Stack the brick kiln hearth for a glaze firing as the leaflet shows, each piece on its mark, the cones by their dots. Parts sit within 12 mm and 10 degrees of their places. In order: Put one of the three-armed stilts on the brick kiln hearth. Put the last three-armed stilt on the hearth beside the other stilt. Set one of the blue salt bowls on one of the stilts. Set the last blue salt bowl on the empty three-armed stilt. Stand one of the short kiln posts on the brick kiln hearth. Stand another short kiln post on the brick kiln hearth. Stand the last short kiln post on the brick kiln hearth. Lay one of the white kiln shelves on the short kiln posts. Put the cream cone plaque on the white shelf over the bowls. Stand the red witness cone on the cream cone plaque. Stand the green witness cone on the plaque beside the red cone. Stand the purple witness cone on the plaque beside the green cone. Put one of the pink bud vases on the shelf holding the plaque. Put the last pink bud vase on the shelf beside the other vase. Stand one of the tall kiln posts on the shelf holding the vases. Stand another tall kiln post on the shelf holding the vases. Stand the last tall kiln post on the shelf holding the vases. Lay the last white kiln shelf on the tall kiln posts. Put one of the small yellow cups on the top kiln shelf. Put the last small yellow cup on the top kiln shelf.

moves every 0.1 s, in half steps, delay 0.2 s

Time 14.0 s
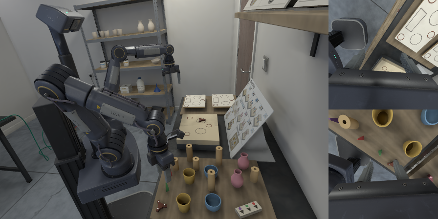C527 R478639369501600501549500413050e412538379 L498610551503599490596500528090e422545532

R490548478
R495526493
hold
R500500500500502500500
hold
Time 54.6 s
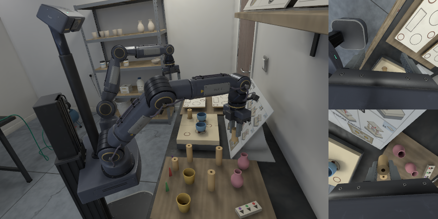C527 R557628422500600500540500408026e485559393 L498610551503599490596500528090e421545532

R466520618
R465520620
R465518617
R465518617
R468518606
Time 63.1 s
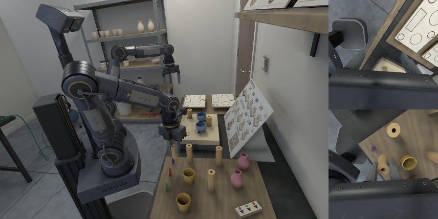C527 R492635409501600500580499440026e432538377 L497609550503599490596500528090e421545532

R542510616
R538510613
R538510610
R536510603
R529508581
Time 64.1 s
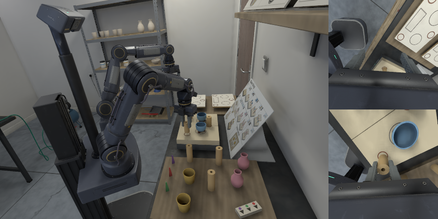C527 R511637458500600500580500441026e471547398 L498610551503599490596500528090e421545532

hold
hold
R498510499
R498520499
R497520497
R497512497500500500517
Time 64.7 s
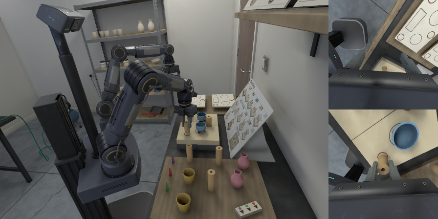C527 R510640457500600500580500441026e471547398 L498610551503599490596500528090e421545532

R498506499
hold
hold
hold
hold
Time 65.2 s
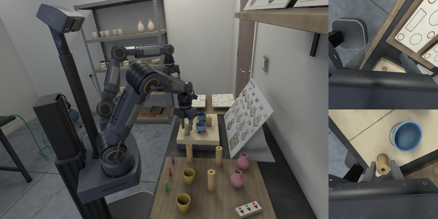C527 R510642457500600500580500441043e472547399 L498610551503599490596500528090e421545532

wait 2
R498478499 L509516505500504500500
R497452500 L523536514500510500500
R499418502 L538560524500518500500
R499402510500496500500e481490489 L550576531500526500500e570544517
R503426549503482500500 L556588536500528500500
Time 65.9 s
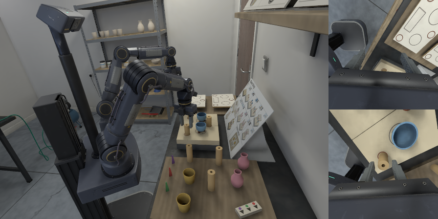C527 R510632457500600500580500441043e469545397 L502617553502599490598500521090e427548534

R507464592505468497540 L559594539500530500500
R508498619507458495540 L559592539500528500500
R508510621508456496540 L553582534501526498500
R508514621508456496540 L542566525501520498500
R507514613510460498500 L527544517501514498500
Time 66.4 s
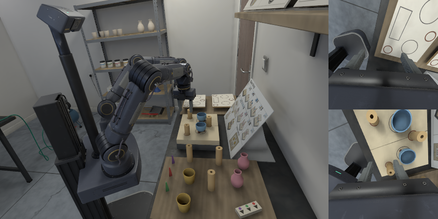C527 R512624480502600504594500465065e476550408 L517640563499599489600501496090e446566540

R504510589507468498500 L512520507
R502506559506480499500 L502504501501502498500
R500502528504490498500
hold
L500498497
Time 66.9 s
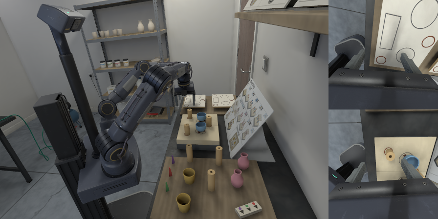C527 R514626500501600510599500489090e482558423 L521646566499599490599500489090e451572542

hold
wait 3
R498498496 L498496496
hold
hold
hold
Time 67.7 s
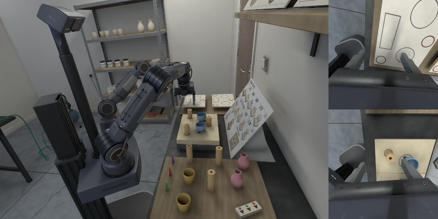C527 R514626500501599510599500489090e482558423 L521646566499599490599500489090e451572542

B501501500
B504506498
B509517495
B516530491
B522541488
B527548486
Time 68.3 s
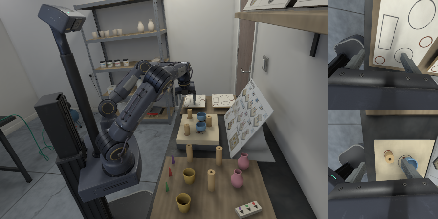C527 R515626503501599511599500488090e483558429 L523646569499599490599500488090e453572548

B530553485
B531555484
B531554484
B527548486
B523542488
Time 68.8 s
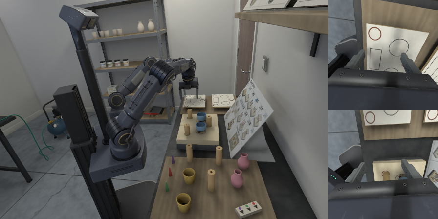C527 R523626525502599510599500483090e487558449 L534646590498599490599500484090e462572570

B517532490
B511519494
hold
hold
hold
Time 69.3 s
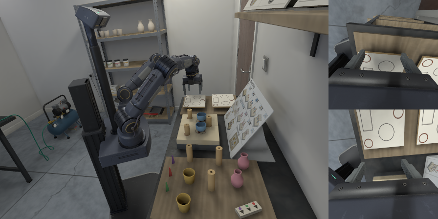C527 R530626542502599510598500479090e491557467 L544646606498599490598500480090e471572589

hold
hold
hold
hold
R500518497
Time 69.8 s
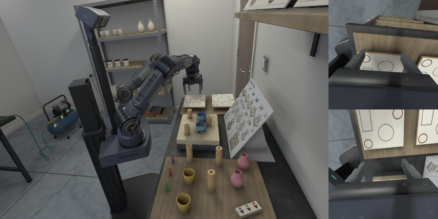C527 R530626541502599510598500479090e491557467 L544646606498599490598500480090e471572589

R501542498 L498498499
R504570498 L501498498
R501580498
R500570497
R500550497501498498500 L498498499
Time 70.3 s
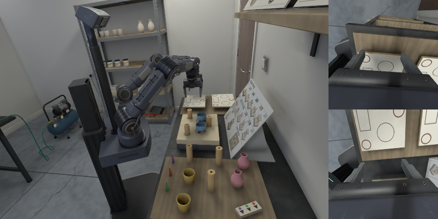C527 R531634541502599510598500479090e493560468 L544646606498599490598500480090e472572589

R498528499
L498498499
hold
hold
hold
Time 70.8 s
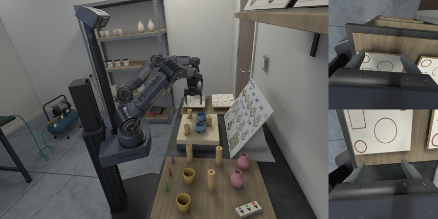C527 R531646541502599510598500480090e496563469 L544646606498599490598500480090e472572589

R498514499 L497514497
R499532502 L495532496
R499546502 L497546495
R499548502499500502500 L497548495
R501542506 L496542489
R501534514 L496534483
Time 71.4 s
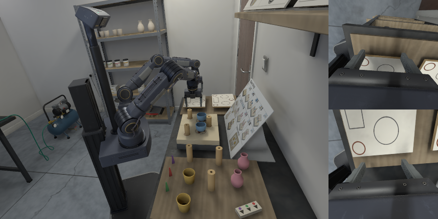C527 R531653542502599510598500480090e498566471 L544653605498599490598500480090e473575590

R502518517 L495518481
R501506514 L494504482
R501498511 L494498485
R501498514 L495498481498500499500
hold
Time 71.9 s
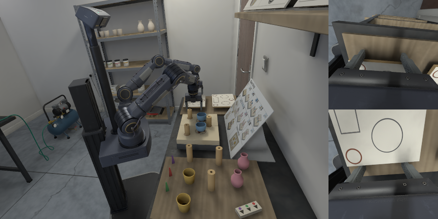C527 R532659545501600509598500480090e500569474 L544660603498600490598500480090e473574589

hold
hold
R500488516 L498488477
R500476516 L498476477
R500452513507502498500 L496456476
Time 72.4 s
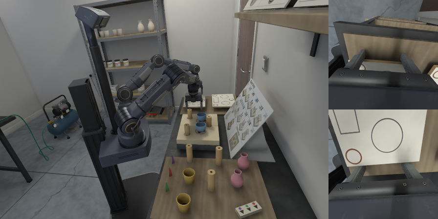C527 R532659545501600508598501481090e500570475 L543659603498600492598500481090e473574589

R499432510 L496438473
R499412502 L497418463
R497400487 L494406451
R496402468e480462452 L492406431
R495416449e479464441 L492420413
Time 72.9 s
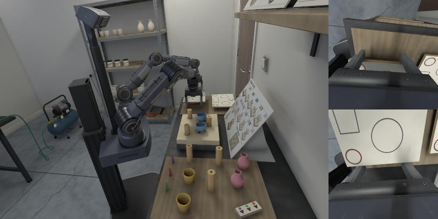C527 R532646543501600508598500481090e497565473 L543646601499600492598500481090e470569587

R494434432e474466431 L492440397
R493448421 L491454383
R489466413 L487470375
R489478413 L487482375
R491486411 L487490375
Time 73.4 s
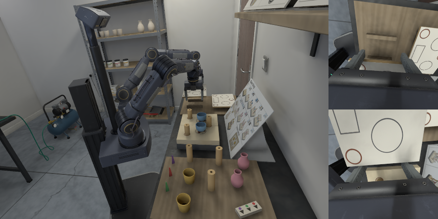C527 R530630521501600508598500481090e487553452 L542629579499600492598500481090e465558577

R491490411 L489494376
R489492410 L489496373
R489492413 L487496375
R489494410 L487494375e505492450
R489494410 L487494372
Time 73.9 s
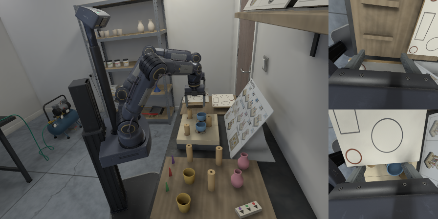C527 R528629494501600508598500480090e475547435 L540629552498600492598500480090e464555568

R491492411 L487494375
R491492414 L486496376
R491494414 L486496376
R491496414 L485496378
R490498419 L487498382
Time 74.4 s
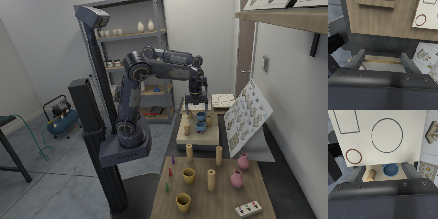C527 R526629470501600508598500480090e463544427 L538629528498600492598500480090e465554557

R491500430 L488500393
R493504455 L490504419
R496506476 L490506440
R497504497 L492504462
hold
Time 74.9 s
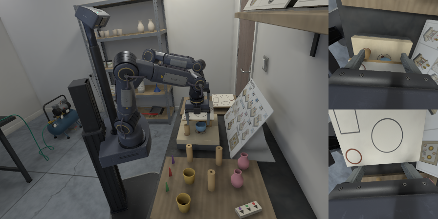C527 R524631448501600509598500480090e454542424 L536631506498600493598501480090e468557545

hold
hold
R494506516 L490504481
R492518516 L485516480
R492520516 L487520481
R496514517 L493514481
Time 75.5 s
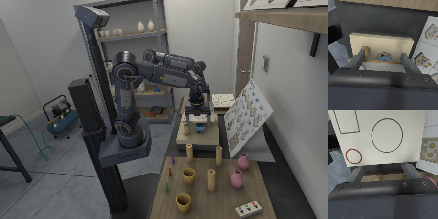C527 R524632447502600508598500480090e453542424 L536632505498600492598500480090e468557545

R497510519 L494510482
R497506519504500498500 L494506482
R497504519 L494502482
R499502517 L494500482
R498500514 L494500485
